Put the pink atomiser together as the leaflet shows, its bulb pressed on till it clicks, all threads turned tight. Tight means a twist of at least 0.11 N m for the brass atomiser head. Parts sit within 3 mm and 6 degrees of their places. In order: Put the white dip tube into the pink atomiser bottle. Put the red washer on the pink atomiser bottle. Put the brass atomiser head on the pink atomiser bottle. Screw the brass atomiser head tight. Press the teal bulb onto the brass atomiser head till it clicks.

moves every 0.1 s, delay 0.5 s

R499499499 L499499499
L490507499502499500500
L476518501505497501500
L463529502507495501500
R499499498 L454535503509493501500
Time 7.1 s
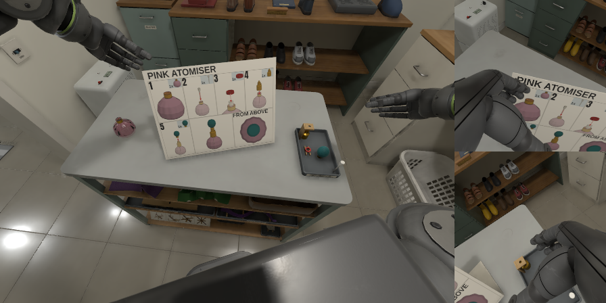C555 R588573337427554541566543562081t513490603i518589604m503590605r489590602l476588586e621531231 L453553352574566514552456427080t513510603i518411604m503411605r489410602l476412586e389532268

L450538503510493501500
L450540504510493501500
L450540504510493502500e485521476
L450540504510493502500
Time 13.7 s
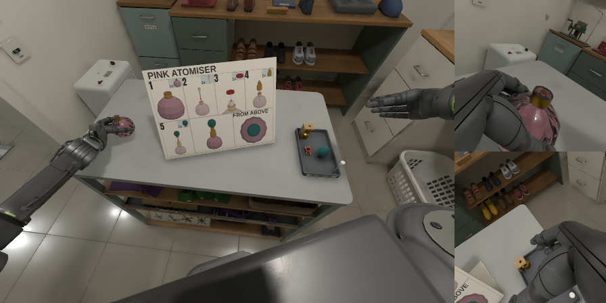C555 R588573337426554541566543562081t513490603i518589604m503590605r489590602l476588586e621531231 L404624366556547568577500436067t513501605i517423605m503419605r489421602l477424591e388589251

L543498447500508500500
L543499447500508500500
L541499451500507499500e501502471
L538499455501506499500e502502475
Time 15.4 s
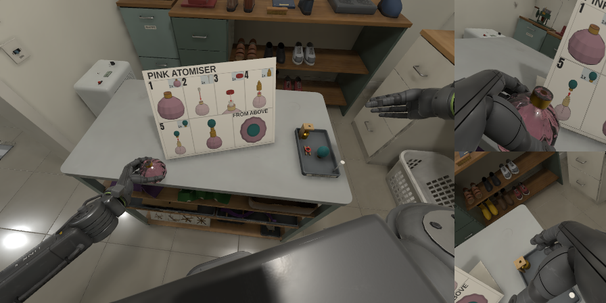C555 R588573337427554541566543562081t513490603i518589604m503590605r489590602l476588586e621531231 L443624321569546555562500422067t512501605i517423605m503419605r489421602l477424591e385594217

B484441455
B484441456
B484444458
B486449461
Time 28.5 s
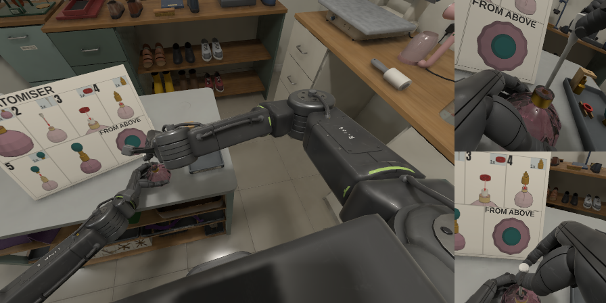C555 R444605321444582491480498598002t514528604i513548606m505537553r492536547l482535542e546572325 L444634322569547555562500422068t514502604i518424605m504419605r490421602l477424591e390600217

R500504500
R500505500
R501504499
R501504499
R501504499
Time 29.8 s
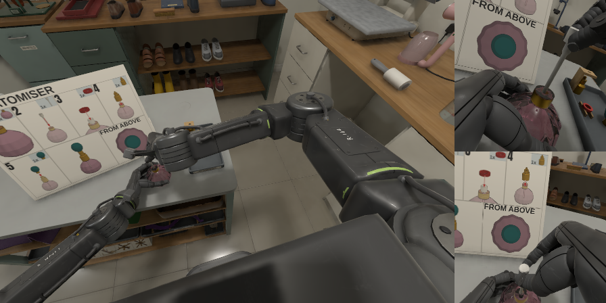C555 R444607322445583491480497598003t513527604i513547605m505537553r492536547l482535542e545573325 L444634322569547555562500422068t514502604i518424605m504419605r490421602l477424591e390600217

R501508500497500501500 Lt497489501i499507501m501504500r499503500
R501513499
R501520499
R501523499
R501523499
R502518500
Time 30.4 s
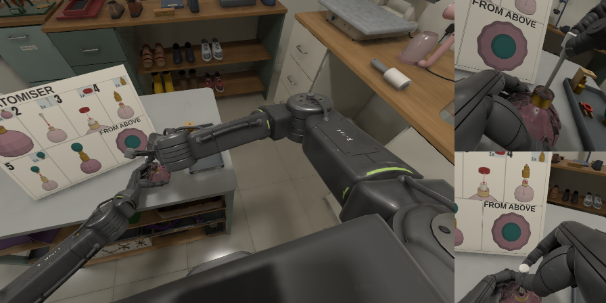C555 R444609322445583490480499598003t513527604i513547605m505537553r492536547l482535542e546573325 L444634322569547555562500422068t514503604i518424605m504419605r490421602l477424591e390600217

R501513500e500505498
R501508499e499500500
R501505499e499500500
hold
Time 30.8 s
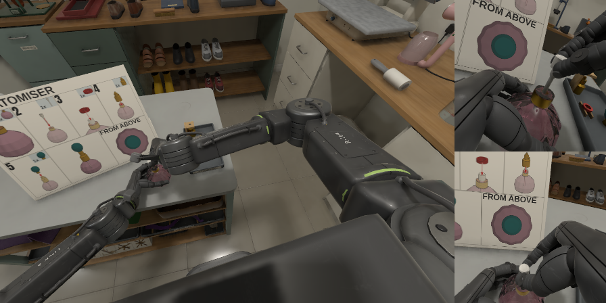C555 R444615322444582488480501598003t513527604i513547605m505537553r492536547l482535542e546577324 L444634322569547555562500422069t513503604i518424606m504419605r489421602l477424591e390600217

Lr501504501
hold
hold
R501501499500498499500t500506499i501493498 Lr501502500
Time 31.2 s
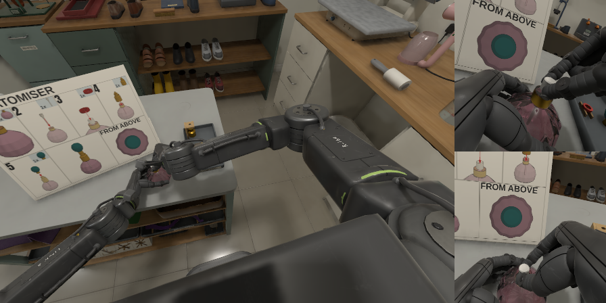C555 R444620322444582488480501598003t513527604i513548605m505537553r492536547l482535542e547579323 L444634322569547555562500422069t513503604i518424606m504419605r489421602l477424591e390600217

R501501500500496499500t499500500i500499500
R500501500500494500500t500499500i500501500
R500500500500493500500t500499500i500502500
R500495500501490500500t500499500i499503500
R501489500503488499500t500498500i499504500
R501482500506484499500t500492500i499511500m500500502r500499503l500498502
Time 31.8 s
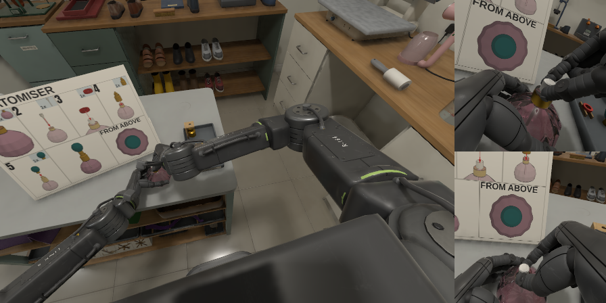C555 R444620322444582488479500598003t513527604i513548605m505537553r492536547l482535542e547579323 L444634322569547555562500422069t513503604i518424606m504419605r490421603l477424591e390600217

R501478501507480498500m500499506l500498504
R503479503508478498500t500496500m500500505r500498506l500499503e510467509
R505482506508477498500m500500503r500499503l501500505
R509486510508477498500m500500502
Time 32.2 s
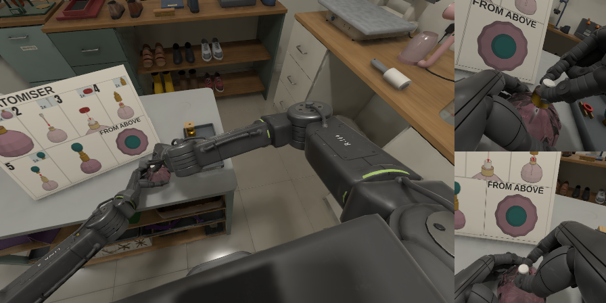C555 R444620322446583484471500596006t513525605i513549606m505537553r492536547l482535542e548578324 L444634322569547555562500422069t513503604i518424606m504419605r490421602l477424591e390600217

R512489514508477498500m500500502r500500502
R516493518507477498500
R518495520507477498500m500500502l500500501
R518497521507477499500m500500502r500500502e500450501
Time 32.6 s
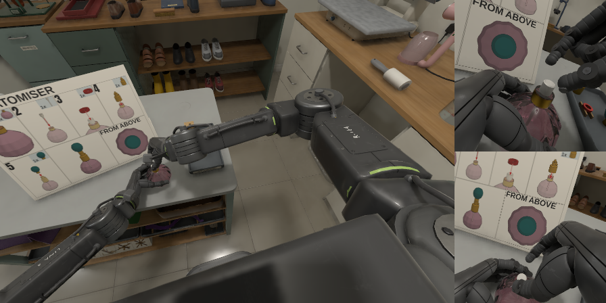C555 R444614322452585479451494587017t512518605i512560606m505537558r492535550l481533545e551570326 L444634322569547555562500422069t513503604i518424606m504419605r490421602l477424591e390600217

R518498522508478499500e493446499
R516498522508480499500m500500502e498471499
R515498521508482499500e510502499
R514498517507482499500
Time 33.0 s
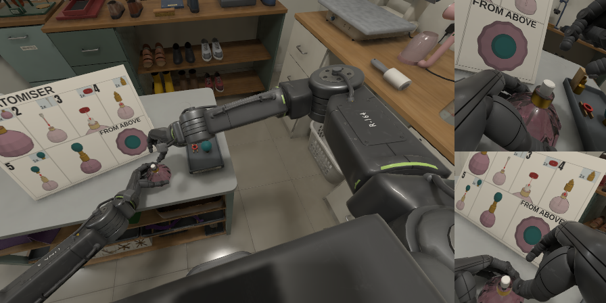C555 R448611326461589475429488570017t512519605i512561606m505537560r492534553l482533549e555558328 L444634322569547555562500422069t513503604i518424606m504419605r490421602l477424591e390600217

R516499516507480498500
R518500517507478498500
R518500518508476499500
R518501519508476499500
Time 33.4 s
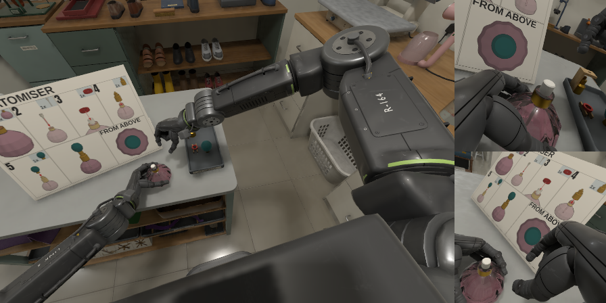C555 R454610334469591474413485547017t512519605i512561606m505537562r492534555l482533550e556543328 L444634322569547555562500422069t513503604i518424606m504419605r490421602l477424591e390600217

R517502518508476499500
R515504517508477498500
R513507515508477498500
R511510512508477498500 Lt499489501m499504500r500503500
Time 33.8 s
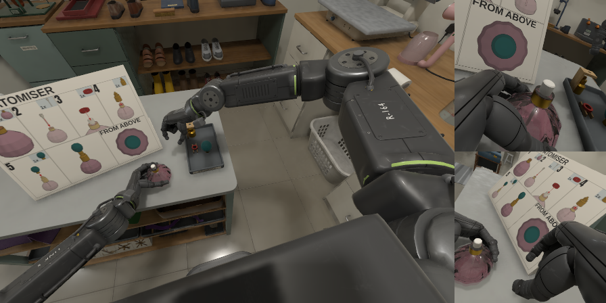C555 R459610340477594476405484526017t512519605i512561606m506536562r492534555l482533550e561554327 L444634322569547555562500422069t513502604i518424606m504419605r490421602l477424591e390600217

R509513509509477498500e480505501
R507516507509477498500
R505519504509477498500
R503522502508477498500
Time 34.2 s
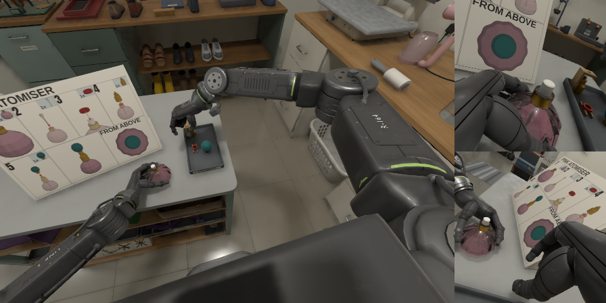C555 R465611347485597479401484496017t512519605i512561606m506536562r492534555l482533550e560561327 L444634322569547555562500422069t513503604i518424606m504419605r490421602l477424591e390600217

R502525500508477498500
R501526499508478497500
R500527498509478498500
R500522498508481498500
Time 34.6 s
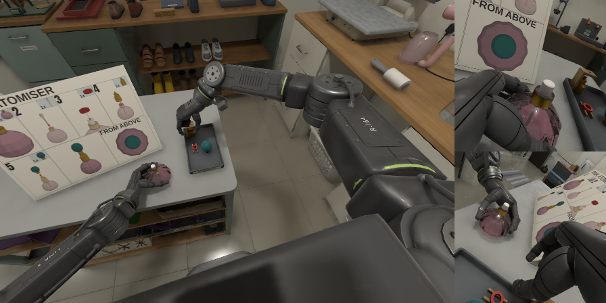C555 R469616351492599486406488468017t512519605i512561606m506536562r492534555l482533550e554564327 L444634322569547555562500422069t513502604i518424606m504419605r490421602l477424591e390600217

R501514498505488499500
hold
R501501499
hold
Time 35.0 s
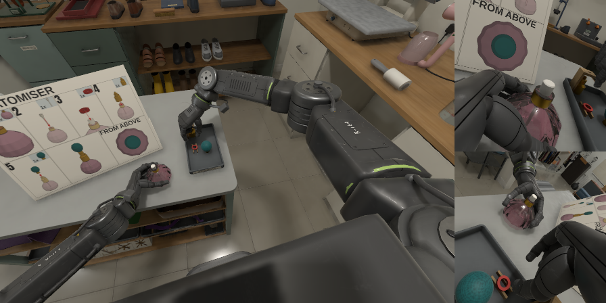C555 R470624352497600493418494443017t512519605i512561606m506536562r492534555l482533550e546568326 L444634322569547555562500422069t514503604i518424606m504419605r490421602l477424591e390600217

hold
R501505499
R501511499
R501515499
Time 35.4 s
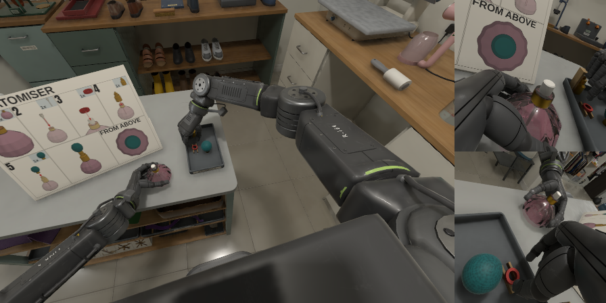C555 R470630352499600500429499430017t512519605i512561606m506536562r492534555l482533550e540570325 L444634322569547555562500422069t514503604i518424606m504419605r490421602l477424591e390600217

R501514500
R501512499
R500509499
R500506499
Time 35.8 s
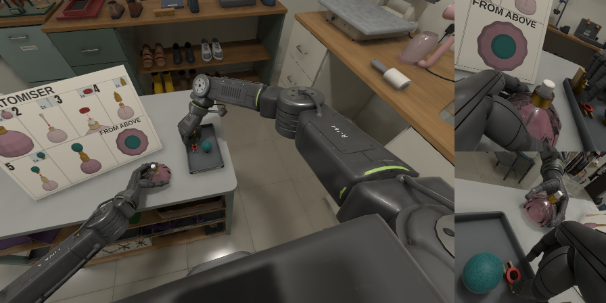C555 R470631352500600500429500430017t512519605i512561606m506536562r492534555l482533550e540570325 L444634322569547555562500422069t514503604i518424606m504419605r490421602l477424591e390600217

Lt497489501
hold
hold
Rt500504500i500496500
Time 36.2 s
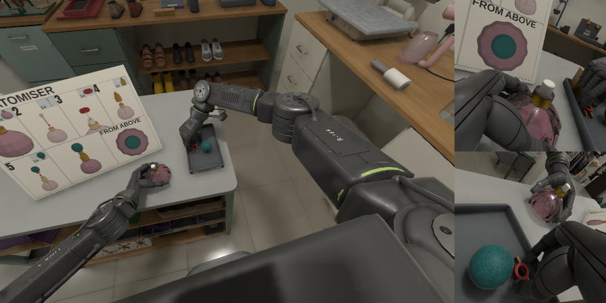C555 R470636352500600500429499430017t512519605i512561606m506536562r492534555l482533550e538573324 L444634322569547555562500422069t514503604i518424606m504419605r490421602l477424591e390600217

Rt500506500i500493500
hold
Rt500505500i501493500
R501499499t500500499i501493500
Rt500504499i501496499
Rt501509497i501492497m500500499r500500499
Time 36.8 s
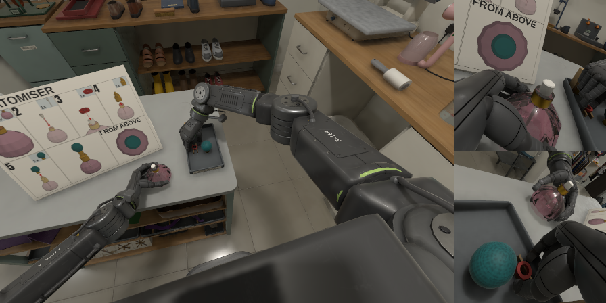C555 R469637352500600500429500430016t512519605i512560606m506536562r492534555l482533550e537574324 L444634322569547555562500422069t513503604i518424606m504419605r490421602l477424591e390600217

Rt501511497i501492496m500500497r500500498l500500498
R501498499t500507498i500495498
R501490499t500506499i501495499m500500497r500500498e501492503
R501480499m500500497r500500498l500500498
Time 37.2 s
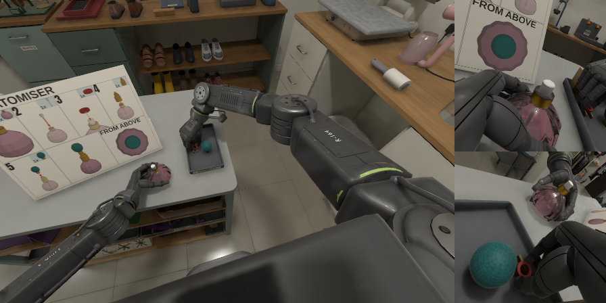C555 R469637352500600500429500430010t513523605i513554606m506537563r492534555l482533550e537574324 L444634322569547555562500422069t513503604i518424606m504419605r490421602l477424591e390600217

R501468499500505500500r500500498
R501459498500511500500
R500453498500517500500
R498453495500520500500t501507499i501492498m500500498r499501499l500501499e527473507
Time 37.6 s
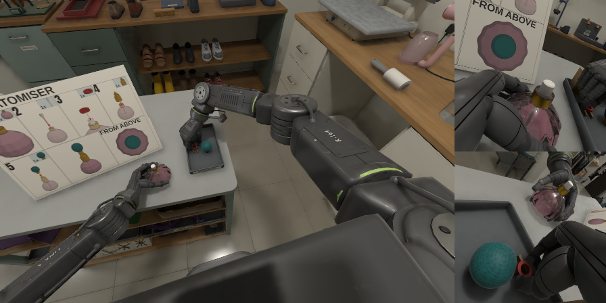C555 R470637352500600500429500430008t513524604i513553605m506537560r492534553l482533548e537574324 L444634322569547555562500422069t513503604i518424606m504419605r490421602l477424591e390600217

R493460489500521500500t501508498i501491497r499501498l500501498
R487470482499521500500t501509498i501490497m500500498
R480481474499521501500t501511497i501490497m500500498r500501498l500501498
R475490468499522501500t502512496i502489496m500500498r500501498
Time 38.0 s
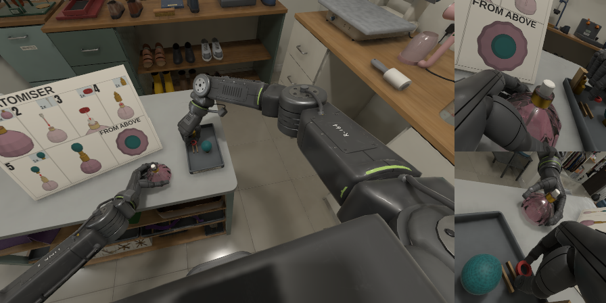C555 R470628352500600500425500433008t513524604i513553606m506537558r492534551l482533546e542568326 L444634322569547555562500422069t513503604i518424606m504419605r490421602l477424591e390600217

R471495463500522501500t502513496e496483501
R469498461500522501500i502488496m500501498l500500499e487477502
R468499460500522501500
R468501460499522501500
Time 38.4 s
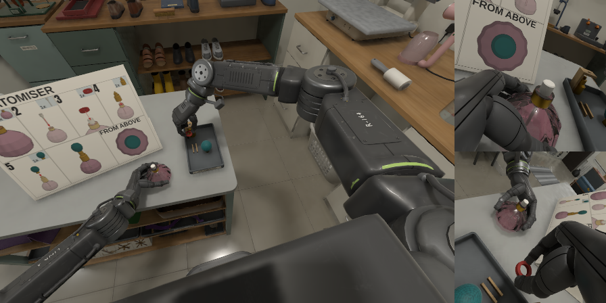C555 R467614349500600501412501453008t513524605i513552605m506537556r491535549l482534545e551559328 L444634322569547555562500422069t513502604i518424606m504419605r490421602l477424591e390600217

R471504464499521501500
R476509469499520501500
R482511476500516501500
R487510481500512501500
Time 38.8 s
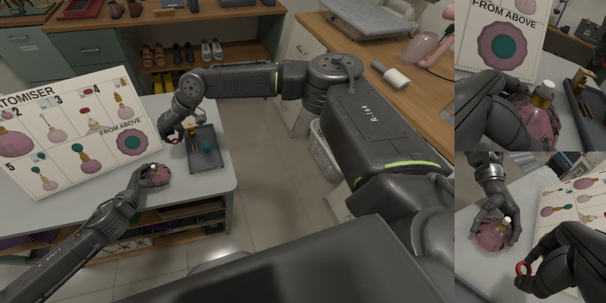C555 R457612338500600501402500478008t513525604i513553605m506537554r491536548l481535543e550553328 L444634322569547555562500422069t513502604i518424606m503419605r490421602l477424591e390600217

R492507488500508501500
hold
hold
R501499499500500500500
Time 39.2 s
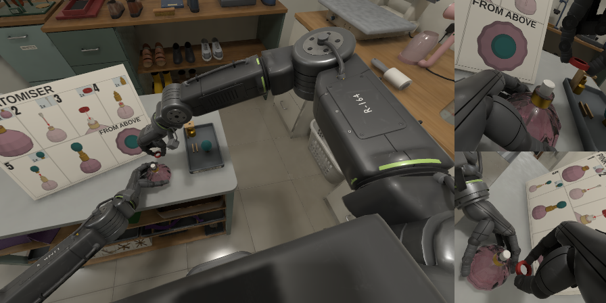C555 R447613326500600501400500503008t513525604i513553605m506538553r491536548l481535543e541544328 L444633322569547555562500422069t513502604i518424606m503419605r490421602l477424591e390600217

hold
hold
hold
hold
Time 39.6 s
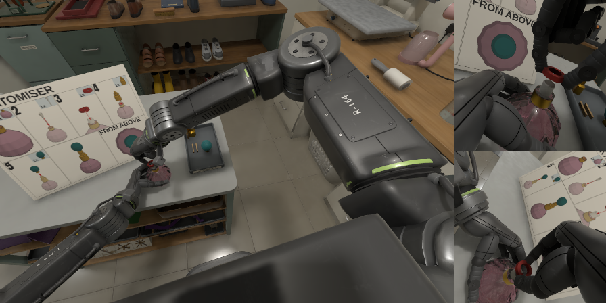C555 R443616321499600501401499514008t513525604i513553605m506538553r491536548l481535543e536545327 L444633322569547555562500422069t513502604i518424606m503419605r490421602l477424591e390600217

hold
R502500500
hold
hold
hold
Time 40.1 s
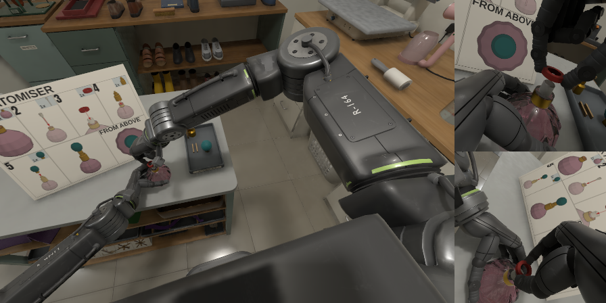C555 R443616321499600501401499514008t513525604i513553605m506538553r491536548l481535543e536545327 L444633322569547555562500422069t513502604i518424606m503419605r490421602l477424591e390600217

R502501500501500500500
R502503500502500500500
hold
R501503499
R501502499
R501502499
R501502499
